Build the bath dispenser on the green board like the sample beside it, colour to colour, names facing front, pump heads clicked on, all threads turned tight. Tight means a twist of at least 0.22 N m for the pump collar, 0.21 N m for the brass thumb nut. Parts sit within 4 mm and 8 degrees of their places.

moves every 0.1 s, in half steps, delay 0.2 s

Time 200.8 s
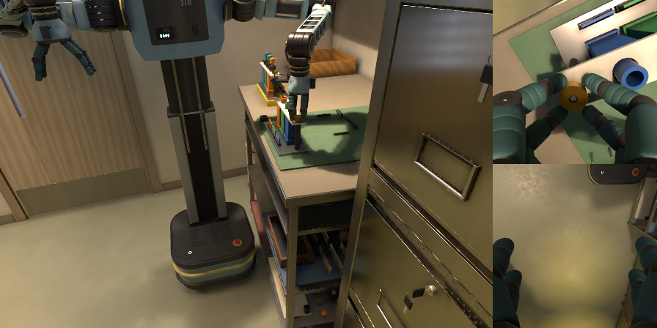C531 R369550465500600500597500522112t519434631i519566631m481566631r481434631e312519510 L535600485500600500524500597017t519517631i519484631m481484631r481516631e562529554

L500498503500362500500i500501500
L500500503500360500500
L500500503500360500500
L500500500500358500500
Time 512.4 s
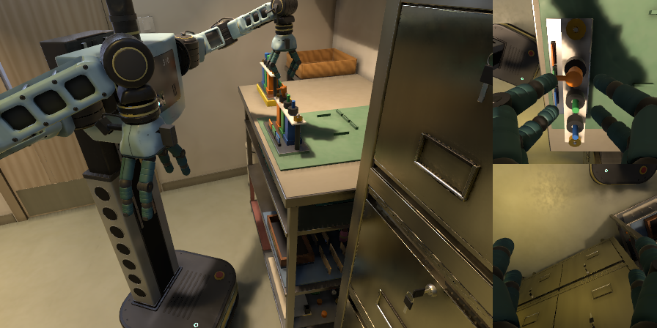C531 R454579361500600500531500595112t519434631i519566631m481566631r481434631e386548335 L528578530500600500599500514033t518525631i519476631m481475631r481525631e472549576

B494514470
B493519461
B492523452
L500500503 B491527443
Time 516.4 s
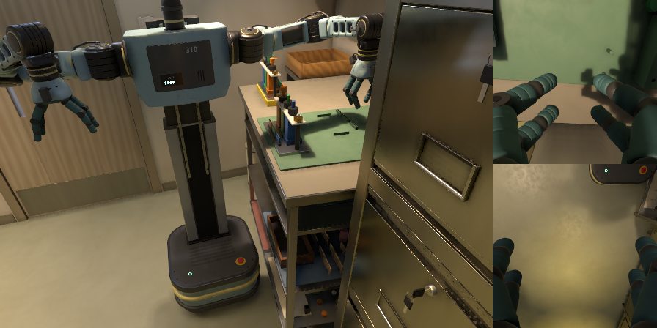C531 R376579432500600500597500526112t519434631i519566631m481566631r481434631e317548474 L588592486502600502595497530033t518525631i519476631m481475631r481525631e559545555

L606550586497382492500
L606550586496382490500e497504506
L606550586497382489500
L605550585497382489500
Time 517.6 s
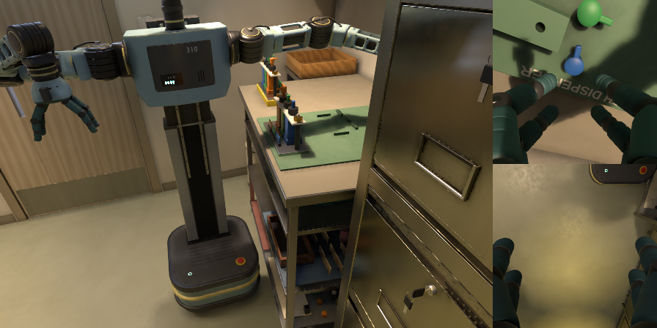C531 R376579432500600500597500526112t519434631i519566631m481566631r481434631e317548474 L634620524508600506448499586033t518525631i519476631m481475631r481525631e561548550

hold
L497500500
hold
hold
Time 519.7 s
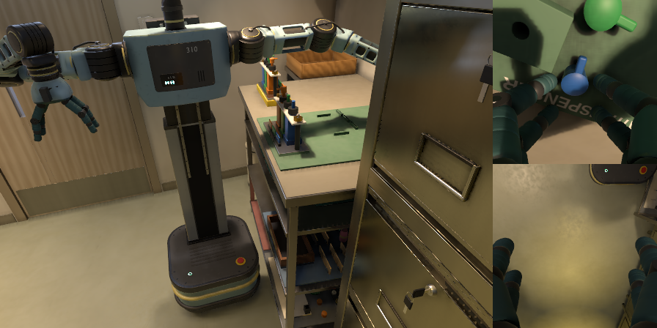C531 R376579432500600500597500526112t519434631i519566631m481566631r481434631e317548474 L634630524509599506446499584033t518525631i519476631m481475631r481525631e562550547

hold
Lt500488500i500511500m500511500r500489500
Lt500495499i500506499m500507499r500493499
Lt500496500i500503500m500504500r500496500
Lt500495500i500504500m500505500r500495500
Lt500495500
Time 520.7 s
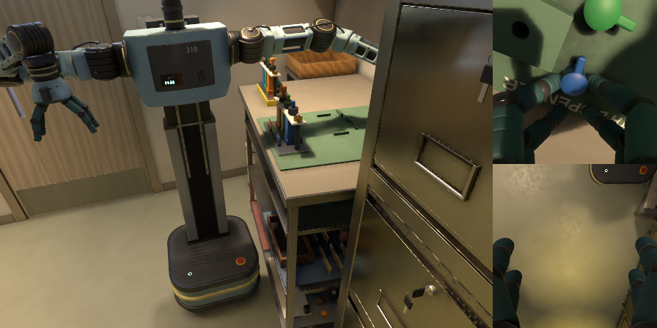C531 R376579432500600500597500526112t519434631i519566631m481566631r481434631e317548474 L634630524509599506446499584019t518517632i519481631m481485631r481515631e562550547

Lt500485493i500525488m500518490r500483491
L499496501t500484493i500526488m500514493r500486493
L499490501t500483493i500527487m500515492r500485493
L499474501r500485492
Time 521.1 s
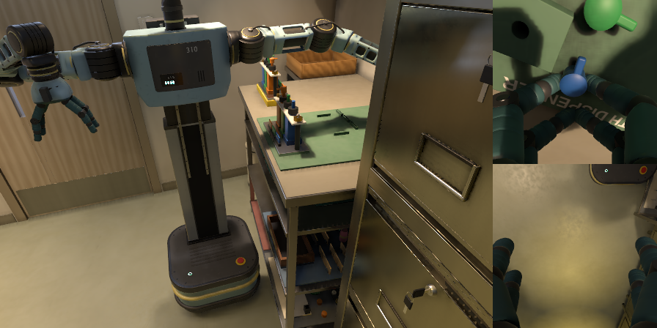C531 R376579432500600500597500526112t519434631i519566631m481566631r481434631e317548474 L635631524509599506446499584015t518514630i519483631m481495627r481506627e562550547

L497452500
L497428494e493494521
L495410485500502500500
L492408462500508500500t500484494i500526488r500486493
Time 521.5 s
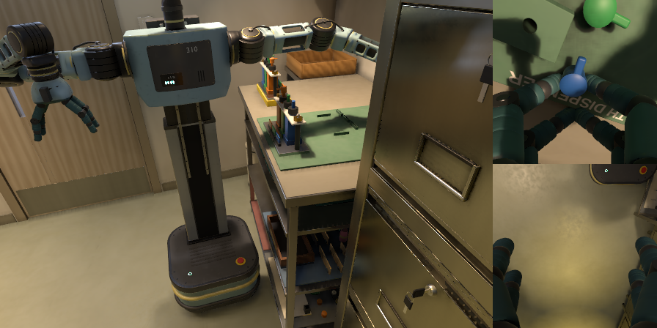C531 R376579432500600500597500526112t519434631i519566631m481566631r481434631e317548474 L635626524509599506446499584015t518514630i519483631m481495627r481505627e562549548

L489422431500516500500m500514493r500487493
L487446401500522500500
L487470381500526500500t500485493i500525488m500513493
L485484386500524500500t500486494i500523490m500512494r500489494
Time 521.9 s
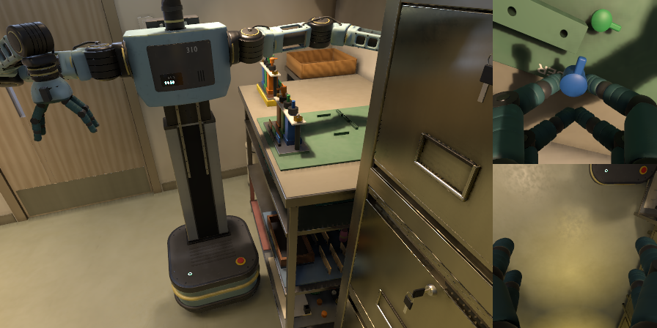C531 R376579432500600500597500526112t519434631i519566631m481566631r481434631e317548474 L634612517509599506450500587015t518514631i519483631m481495627r481506627e561548550

L489492408500518500500i500522491m500511495r500490495
L491496444500512500500t501487495m500510495
L494498472i500522491
Li500521491r500491496
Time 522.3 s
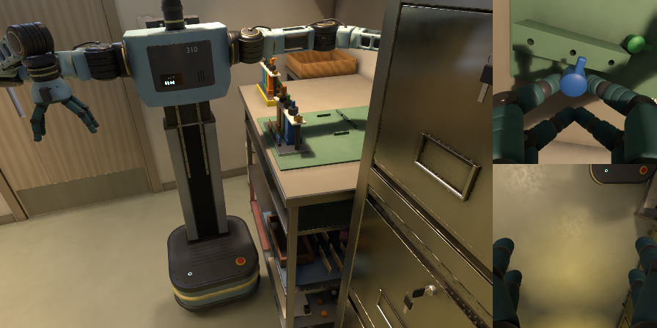C531 R376579431500600500597500526112t519434631i519566631m481566631r481434631e317548474 L632609499510599505462499592015t518514631i519483631m481494628r481506627e564550542

Lt500488496m500510495
L499498501m500509495
Lr500492496
Lt500489495i500519492m500508496r500493496 B499500501
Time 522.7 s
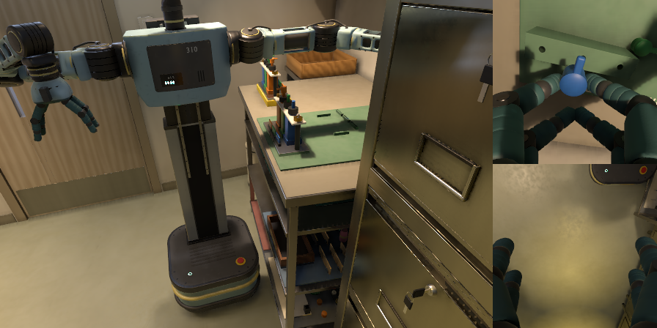C531 R376579432500600500597500526112t519434631i519566631m481566631r481434631e317548474 L632609497510599505464499593016t519515631i519483631m481494628r481506628e564550539

Lt500489496i500518493m500507497r500494497 B493498511
Lt500490496i500517493m500506497 B482496528
Li500518493m500507497 B470493546
Lt500489496r500493497 B461490558
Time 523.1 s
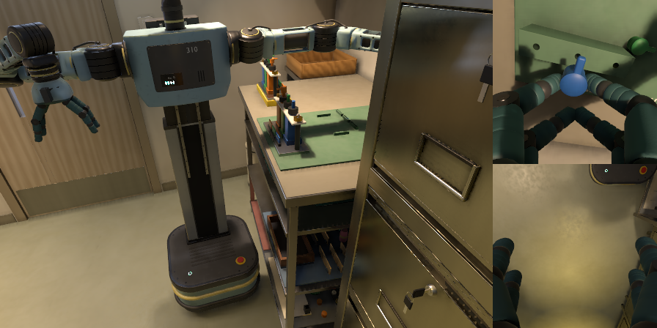C531 R377580431500600500596500527112t519434631i519566631m481566631r481434631e317548474 L632610501509599505462499592016t519515631i519483631m481494628r481506628e564550541

L495496511497500500500i500519492 B458489562
L494496503 B461490558
B470493545
B483496526
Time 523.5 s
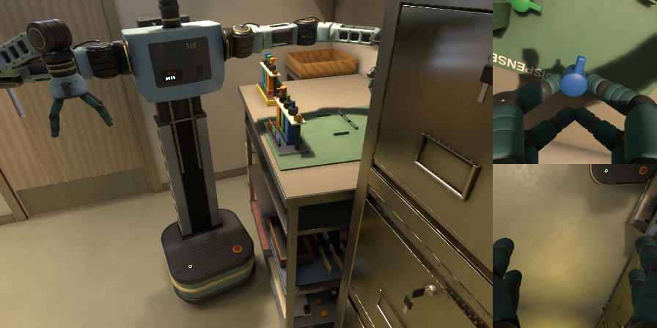C531 R384579439500600500591500543112t519434631i519566631m481566631r481434631e319548470 L624609549509599506447500585016t519515631i519483631m481494628r481506628e552550573

hold
hold
hold
Li501518493
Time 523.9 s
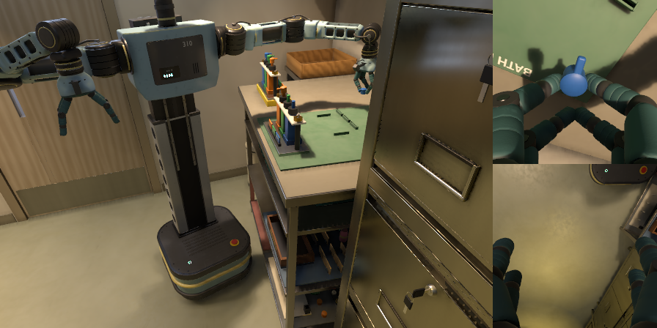C531 R387579440500600500588500548112t519434631i519566631m481566631r481434631e320548467 L619609566508599506442500581016t519515631i519483631m481494628r481506628e544550591

hold
hold
hold
hold
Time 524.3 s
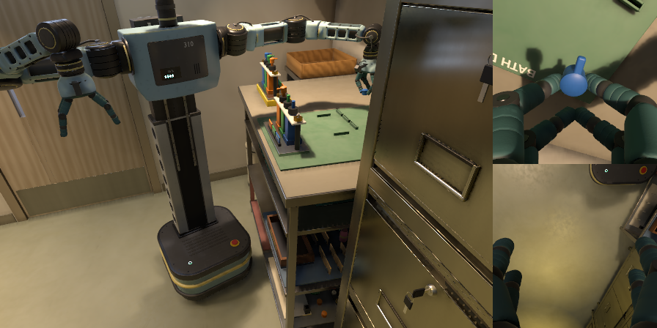C531 R387579440500600500588500548112t519434631i519566631m481566631r481434631e320548467 L620609565508599506442500582016t519515631i519483631m481494628r481506628e544550590

L493498496501510501500
L487494493501524501500
L474490486503550503500t500490497i501518493r500494497
L464486477506574503500i501518493
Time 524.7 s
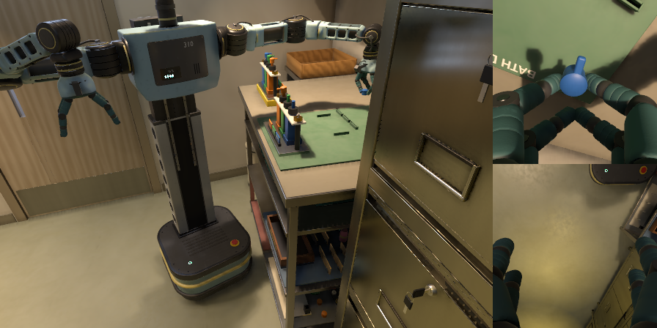C531 R388579440500600500588500548112t519434631i519566631m481566631r481434631e320548467 L619609565508599506444499583016t519515631i519483631m481494628r481506628e544550590

L456484468507594504500i501518493
L451484464509606506500i501517493m500506497
L448482461510612507500i502516494m500505498r500495498
L447482463510614507500t499491496i502515494m500504498r500496498
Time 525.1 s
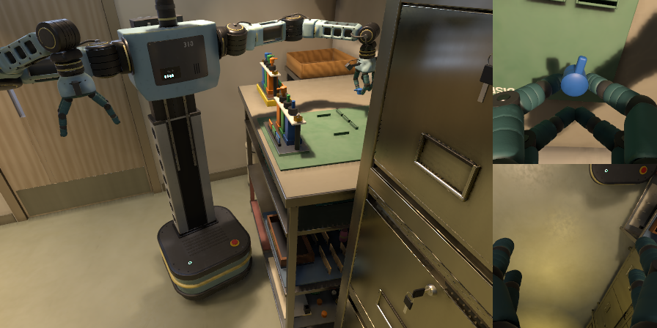C531 R388579440500600500588500548112t519434631i519566631m481566631r481434631e320548467 L614607561509599506483496598016t519516631i519483631m481494628r481506628e542549594

L447482463510614507500i502514494r500497498
L447482463507614507500t500492497i502514495m500503499r500497499
L447484463510614507500t500491497i502515494m500505498r500496498e492502514
L447484463510614507500t500488496i502519492m500508496r500491496
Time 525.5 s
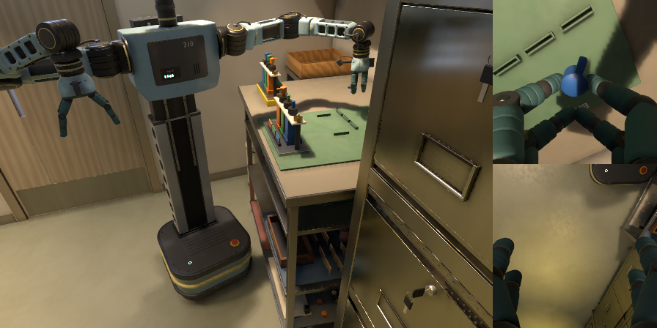C531 R388579440500600500588500548112t519434631i519566631m481566631r481434631e320548467 L606605554510599506546490588016t518516631i519483631m481494628r481507628e540547597

L446482461510614507500t500487495i502520491m500509495
L447482463510614507500i502520491
L447482463510614507500t500488496i502519492m500508496r500492496
L447484463510614507500i502519492
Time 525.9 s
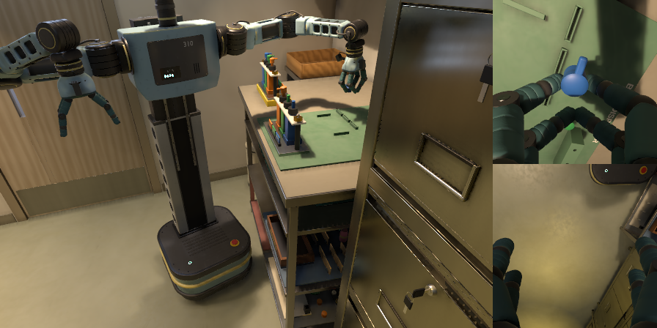C531 R388579440500600500588500548112t519434631i519566631m481566631r481434631e320548467 L597602548510599506590489541016t518515631i519484631m481495628r481506628e539547599

L447484463509614506500i502519492
L447484463509614506500i502518492m500507496r500493496
L447482463509614506500t500489496i502518493r500493497
L447482463510616507500i502517493m500506497r500494497e504506496
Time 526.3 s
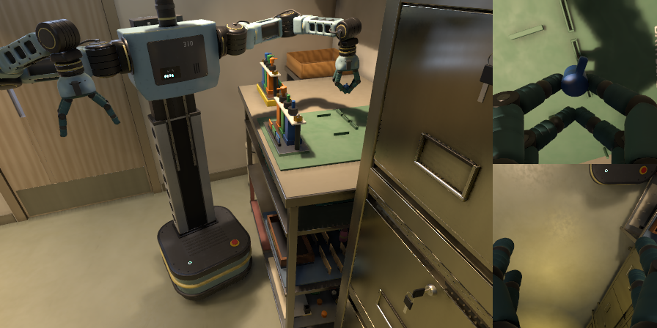C531 R387579440500600500588500548112t519434631i519566631m481566631r481434631e320548467 L589600541510599505597491477016t518516631i519484631m481495628r481506628e538546600

L447482463510616507500i502517493
L447482463511614505500i502517493
L447482463510614504500i502517493
L447482463510614504500i502517493
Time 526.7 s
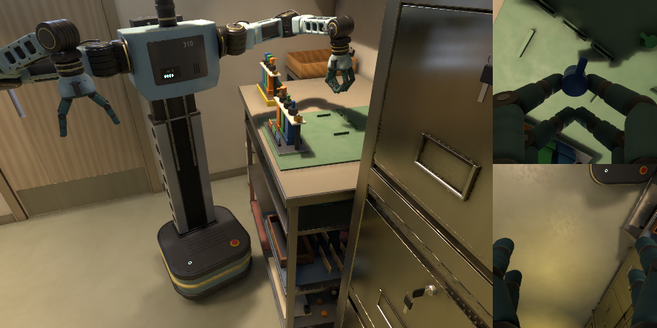C531 R387579440500600500588500548112t519434631i519566631m481566631r481434631e320548467 L580597535510599504563497422016t518516631i519484631m481494628r481506628e538546599

L447484463510614507500i502517493
L448484461511614505500i502517493
L450484463511614505500i502517493
L450484463510614504500i502517493
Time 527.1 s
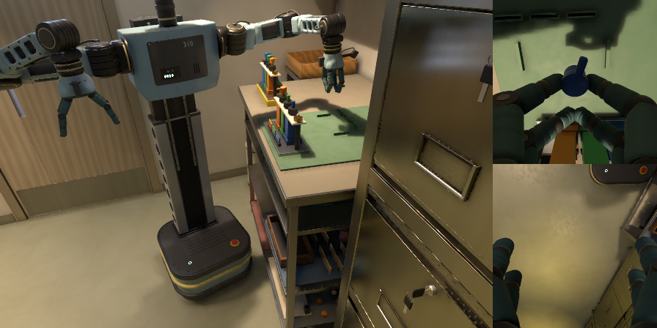C531 R387579440500600500588500548112t519434631i519566631m481566631r481434631e320548467 L572594528510599504502504400016t518516631i519484631m481494628r481506628e540547598

L448484464511614505500i502517493
L447482463511616505500i502517493
L447482463511614505500i502517493
L447482463510614504500i502517493
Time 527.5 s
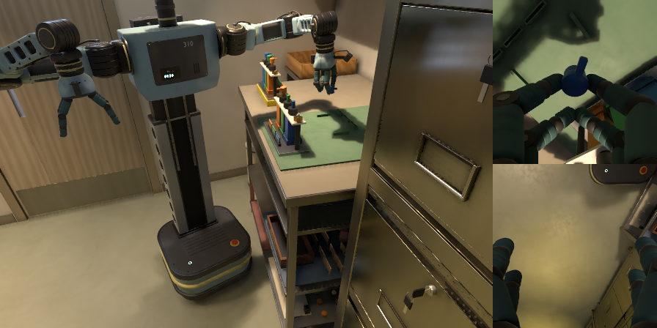C531 R387579440500600500588500548112t519434631i519566631m481566631r481434631e320548467 L564592522510599504441509420016t518516631i519484631m481494628r481506628e542547594

L447484463510614504500i502517493
L447484463510614504500i502517493
L448484464511614505500i502517493
L450484463511614505500i502517493
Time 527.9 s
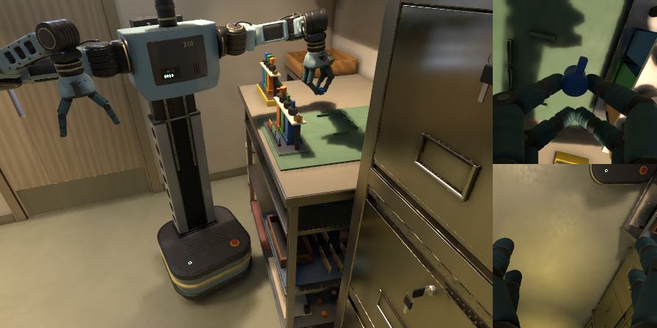C531 R387579440500600500588500548112t519434631i519566631m481566631r481434631e320548467 L555589515511599504404511473016t518516631i519484631m481494628r481506628e545549589

L450484463513614504500i502517493
Re500502500 L448484461513614504500i502517493e518506447
L447484463511614503500i502517493
L450486465510610504500i501517493
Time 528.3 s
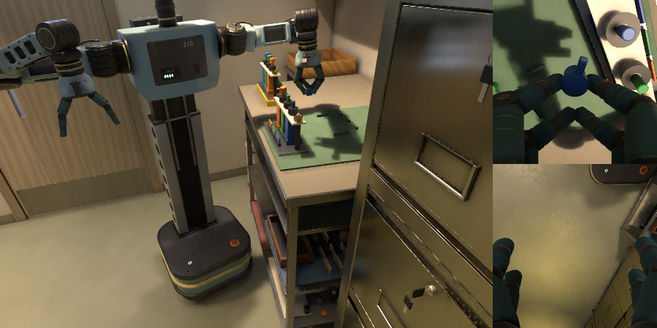C531 R387579440500600500588500548112t519434631i519566631m481566631r481434631e320548467 L547586509511599504408508538016t518516631i519484631m481494628r481506628e548551581

L456496471510594504500i501517493
L467508477507576504500i501517493
L479516485506550503500i501517493
L487520493501528501500i501517493
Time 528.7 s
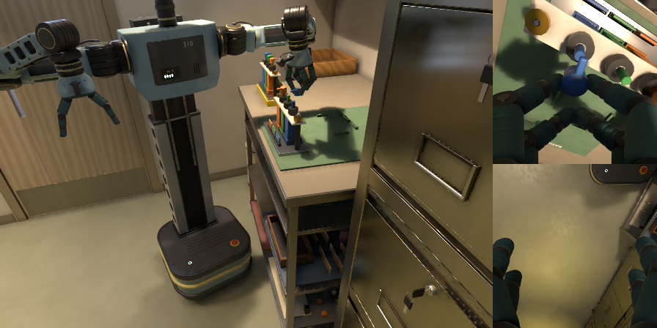C531 R387579440500600500588500548112t519434631i519566631m481566631r481434631e320548467 L539585503511599504446503584016t518516631i519484631m481494628r481506628e550551573

Li501517493
Li501517493
Li501517493
Li501517493
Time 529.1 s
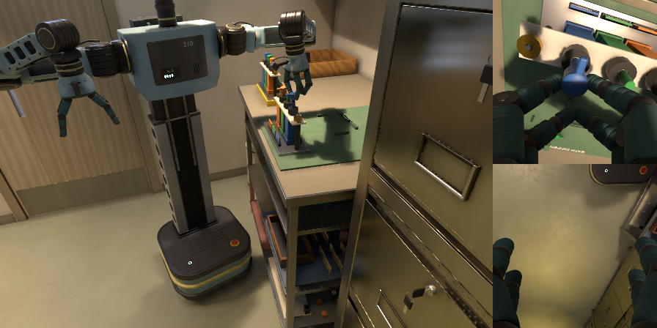C531 R387579440500600500588500548112t519434631i519566631m481566631r481434631e320548467 L537587501511599503461501592016t518516631i519484631m481494628r481506628e551552570

Li501517493
Li501517493
Li501517493
L500500503i501517493
L501500504i501517493
Li501517493
Li501517493
Li501517493
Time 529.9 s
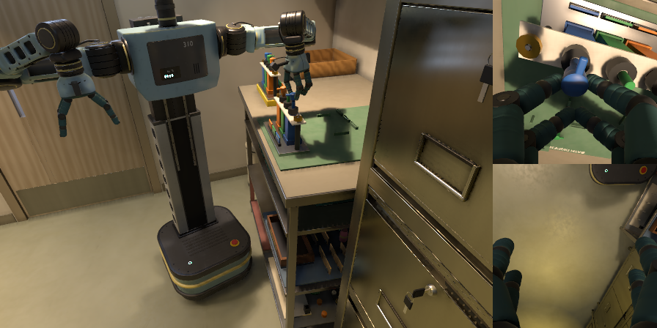C531 R387579440500600500588500548112t519434631i519566631m481566631r481434631e320548467 L537588501511599503461501592016t518516631i519484631m481494628r481506628e551552571

Li501517493
Li501517493
Li501517493
L499500501503498500500t500486494i501522490m500511494r500489494
L499502501503494500500t500485494i501523489m500512494r500488494
L499504501i501523489
L499506501501494501500i501524488m500513493r500487493
L499506501t500484493i501524488
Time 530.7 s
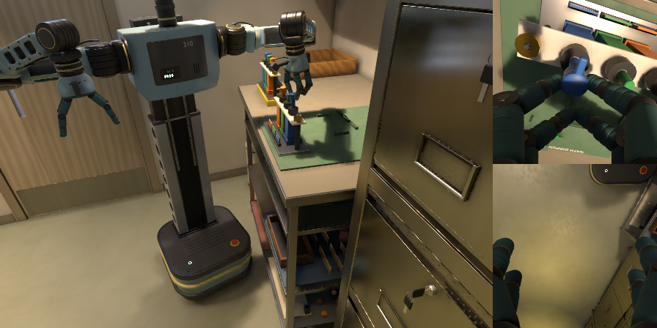C531 R387579440500600500588500548112t519434631i519566631m481566631r481434631e320548467 L537588501511599504460500592015t518515631i519484631m481495628r481506627e551552570

L500506503i501524488
L500508503i501524488
L500508503
L499510501i501525488
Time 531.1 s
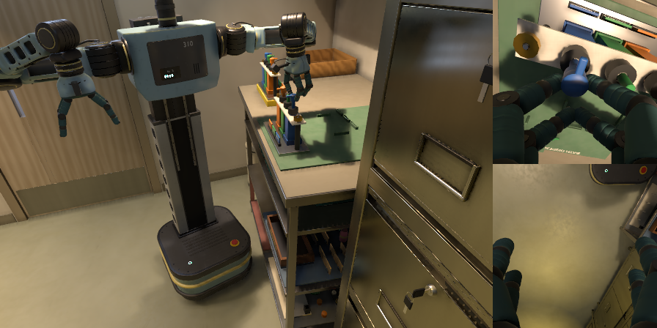C531 R387579440500600500588500548112t519434631i519566631m481566631r481434631e320548467 L537589501510599505457499590015t518515631i519484630m481495628r481506627e551553570

L499512501i501525487m500514492r500486492
L500514503t500484493i501526487
L500516503i501526487m500515492
Lt500482493i501526487m500516491r500485492
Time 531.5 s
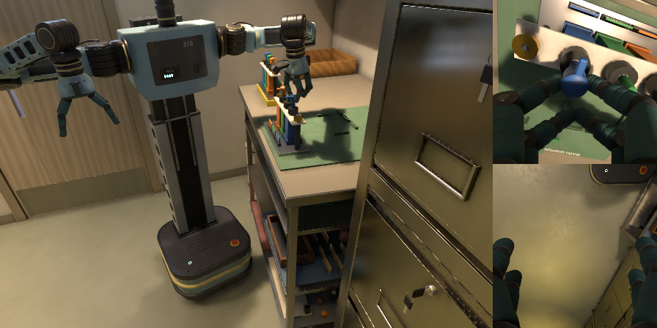C531 R387579440500600500588500548112t519434631i519566631m481566631r481434631e320548467 L537590501510599505457500590015t518515631i519484630m481495628r481506627e551553570

L501512501t501482492i501527486m500517490r500483490
Lt501481492i501528486
Li501528486
Li501528486
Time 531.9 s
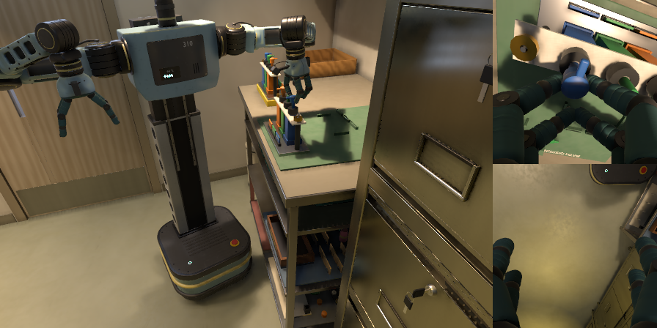C531 R387579440500600500588500548112t519434631i519566631m481566631r481434631e320548467 L537591501510599505457500590014t518515631i519485630m481495627r481506627e551553571

hold
hold
L500504503
L500502503
L500500503
Lt500482492i501527486
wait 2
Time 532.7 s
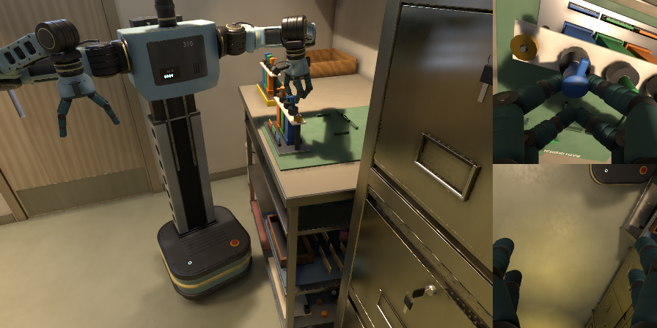C531 R387579440500600500588500548112t519434631i519566631m481566631r481434631e320548467 L537591501509599505457499590014t519515631i519485630m481495627r481506627e551553571

L500500503500500500500
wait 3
Li501528486
Li501528486
Lm500516490r500484490
hold
Lt500487495i500520491m500511494r500490494
Lt500496499i500506498m500502499r500499499
Lt500501500i500499500m500496500r500504500
Lt500503500i500497500m500494500r500506500
Lt500505500i500495500m500491501r500508501
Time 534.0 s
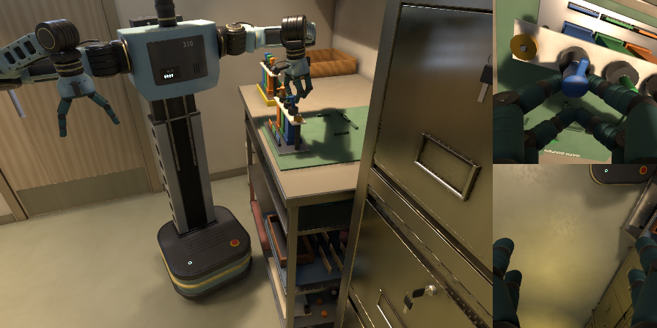C531 R387579440500600500588500548112t519434631i519566631m481566631r481434631e320548467 L537591501509599505457499590015t518515631i519484630m481495627r481506627e551553571

Lt500519500i500481500m500476503r500522503
L499498501t500525500i500474501m500469504r500530504
Lt500520500i500480501m500473503r500527503
Li500489500m500482501
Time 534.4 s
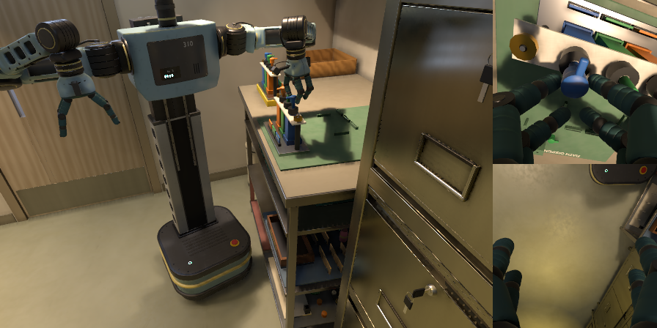C531 R387579440500600500588500548112t519434631i519566631m481566631r481434631e320548467 L537591501509599505457499590028t518522631i519478630m481485629r481515628e551553571

hold
hold
hold
Lm500500499
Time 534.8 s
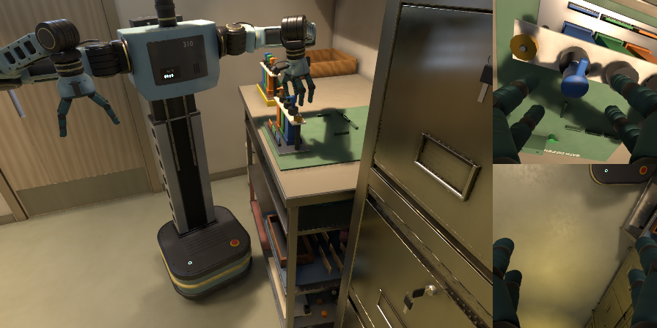C531 R387579440500600500588500548112t519434631i519566631m481566631r481434631e320548467 L537591501510599505457499590067t518542631i519458631m481458631r481542631e551553571

L499502501
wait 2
L500498503
L500488503
L500474503499498499500
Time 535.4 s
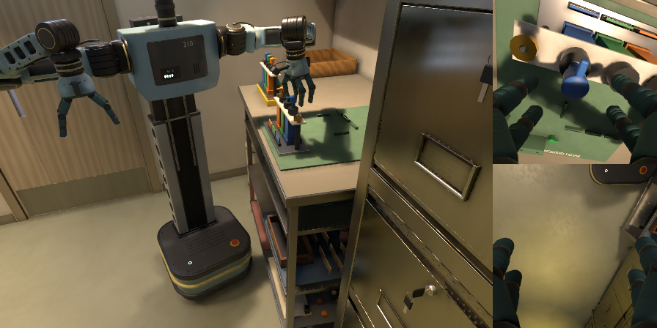C531 R387579440500600500588500548112t519434631i519566631m481566631r481434631e320548467 L537591501510599505457499590068t518542631i519458631m481458631r481542631e551553571

L497458500499490499500
L494450500497476500500
L489458497494454500500
L487472496492430503500
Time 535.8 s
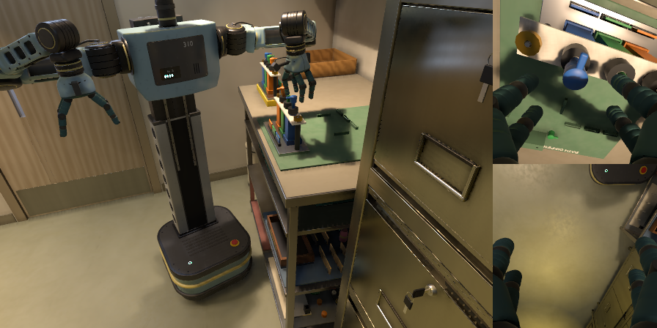C531 R387579440500600500588500548112t519434631i519566631m481566631r481434631e320548467 L537587501510599505455500589068t518542631i519458631m481458631r481542631e551553570

L484494496492410503500
L484508496490396504500
L486520497490388504500
L489526497490388504500
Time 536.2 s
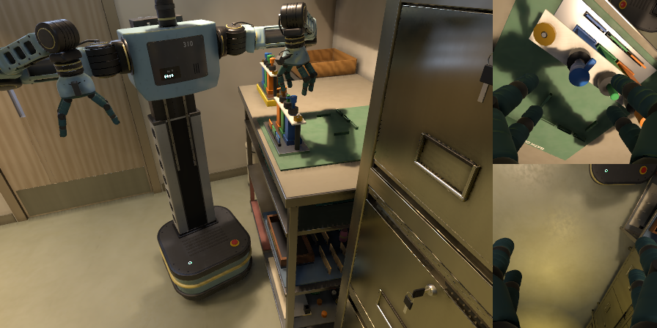C531 R387579440500600500588500548112t519434631i519566631m481566631r481434631e320548467 L535582500507600504424503565068t518542631i519458631m481458631r481542631e551552568

L493534499492398506500
L494544500494414506500
L496560501496438504500
L497572503497462503500
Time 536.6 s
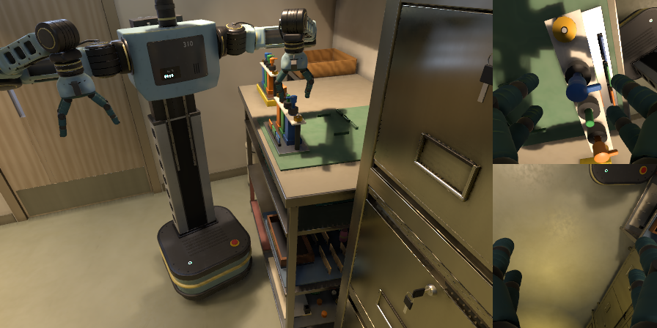C531 R387579440500600500588500548112t519434631i519566631m481566631r481434631e320548467 L533587499502600502400502509068t518542631i519458631m481458631r481542631e551553569

L499578501499482501500
L500574503
L499560501
L497540503
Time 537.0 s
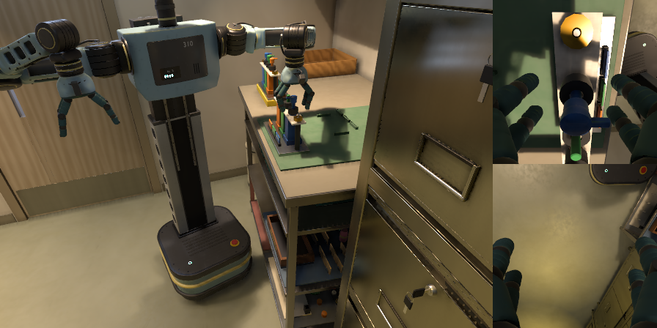C531 R387579440500600500588500548112t519434631i519566631m481566631r481434631e320548467 L533599499500600501401500486068t518542631i519458631m481458631r481542631e550555572

L497522503
hold
hold
hold
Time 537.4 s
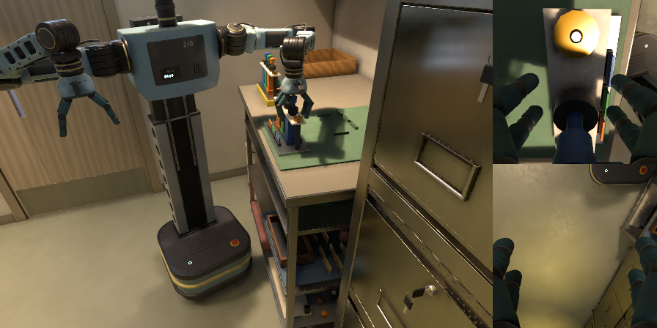C531 R387579440500600500588500548112t519434631i519566631m481566631r481434631e320548467 L533606499500600501401500486068t518542631i519458631m481458631r481542631e550556573

L501504501
L500510503
L500516503
L500516503
L500516503
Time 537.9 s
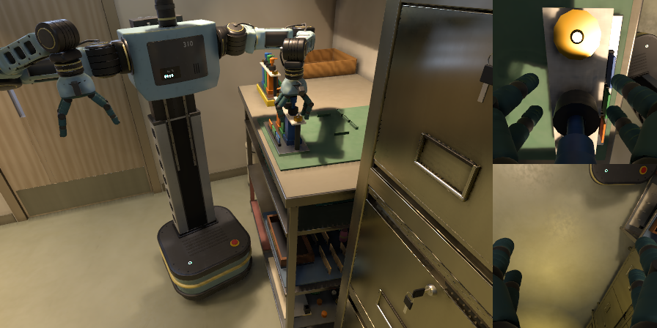C531 R387579440500600500588500548112t519434631i519566631m481566631r481434631e320548467 L533607499500600501401500486068t518542631i519458631m481458631r481542631e550556573

L499514501
L499514501
L499516501
L500520503
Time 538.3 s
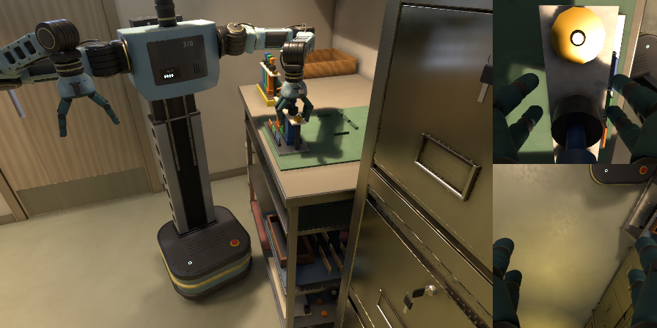C531 R387579440500600500588500548112t519434631i519566631m481566631r481434631e320548467 L533609499500600501401500486068t518542631i519458631m481458631r481542631e550557574

L500524503
L501528504
L501530504
L503526503
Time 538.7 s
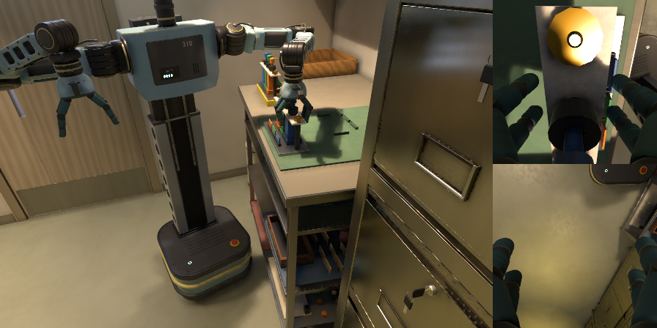C531 R387579440500600500588500548112t519434631i519566631m481566631r481434631e320548467 L532610499500600500401500486068t518542631i519458631m481458631r481542631e550557573

hold
hold
hold
L501510504t500488500i500512500m500513501r500489500
L501494504
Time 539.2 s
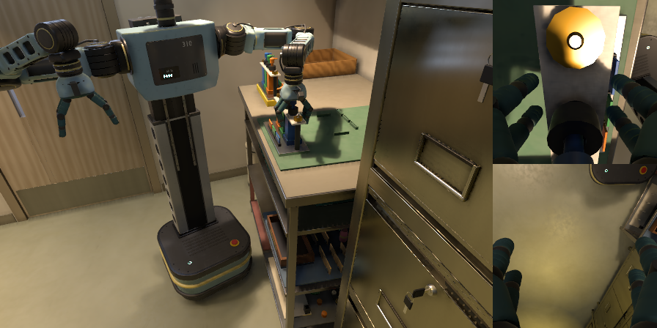C531 R387579440500600500588500548112t519434631i519566631m481566631r481434631e320548467 L533611499500600500401500486068t518542631i519458631m481458631r481542631e550557574

L501466504t500488500i500512500m500512500r500489500
L500432503t500495500i500510500m500505500r500489500
L500402503t500495500i500505500m500506500r500495500e504476493
L500384503t500499500i500505500r500499500
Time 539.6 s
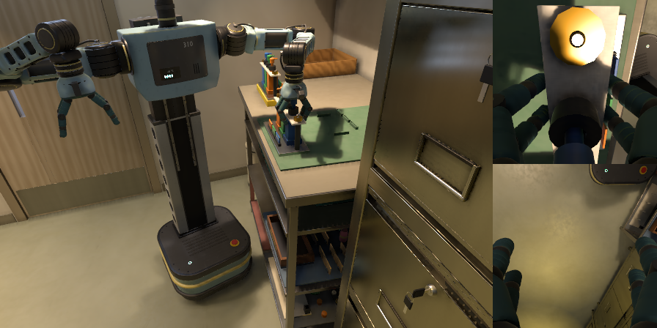C531 R387579439500600500588500548112t519434631i519566631m481566631r481434631e320549467 L533608499500600501401500486045t518530631i519469631m481470631r481532631e550557574

L507382504t500491498i500512497m500512497r500487497
L517394508500498500500t500484495i500524492m500524492r500475492
L545426513500496500500t500497500i500501500m500501500r500497500
L575464523500492500500i500494502m500494502
